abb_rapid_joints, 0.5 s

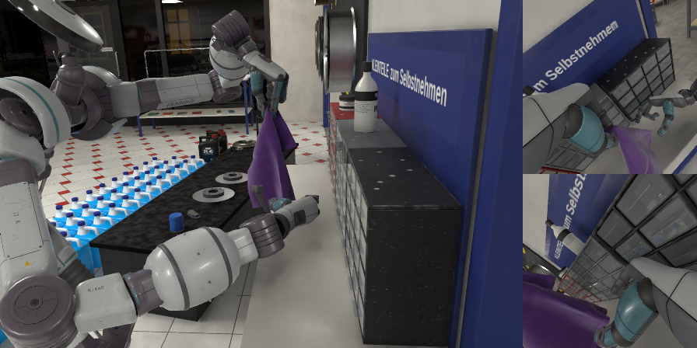R joints 64 46 -45 100 121 -31 20, 723 -42 994, -24 96 -16, 97 25 0, 49, tips 21 11 153, 21 106 155, 9 54 93. L joints 116 40 -62 118 70 -95 57, 666 58 1223, 0 -1 -100, -97 26 0, 0, tips 22 -45 154, 26 -66 156, 9 -56 79. Torso joints 443. Camera 764 -1116 1422, -11 95 -31, 99 10 -5
T_ROB_R: MoveAbsJ [63.6,45.8,-45.4,100.5,121.3,-31.4,19.6], vmax, fine, tool0;
T_ROB_R: g_MoveTo 48.8;
T_ROB_R: Set_thumb [21.5,10.6,153.4];
T_ROB_R: Set_index [21.2,105.6,154.7];
T_ROB_R: Set_middle [8.8,54.0,93.3];
T_ROB_L: MoveAbsJ [116.2,40.4,-62.5,117.7,70.0,-95.1,56.5], vmax, fine, tool0;
T_ROB_L: g_MoveTo 0.0;
T_ROB_L: Set_thumb [22.1,-45.1,154.4];
T_ROB_L: Set_index [26.2,-66.0,155.6];
T_ROB_L: Set_middle [8.9,-56.0,78.6];
Set_torso [443.2];

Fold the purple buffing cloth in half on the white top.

T_ROB_R: MoveAbsJ [65.9,45.3,-50.1,102.5,116.9,-27.1,24.1], vmax, fine, tool0;
T_ROB_R: g_MoveTo 48.7;
T_ROB_R: Set_thumb [21.6,10.4,153.4];
T_ROB_R: Set_index [21.5,105.8,154.6];
T_ROB_R: Set_middle [8.8,54.6,92.7];
T_ROB_L: MoveAbsJ [115.4,40.7,-62.7,118.3,69.2,-94.6,56.7], vmax, fine, tool0;
T_ROB_L: g_MoveTo 0.2;
T_ROB_L: Set_thumb [23.5,-71.3,144.5];
T_ROB_L: Set_index [28.7,-41.9,146.0];
T_ROB_L: Set_middle [8.9,-55.2,79.2];
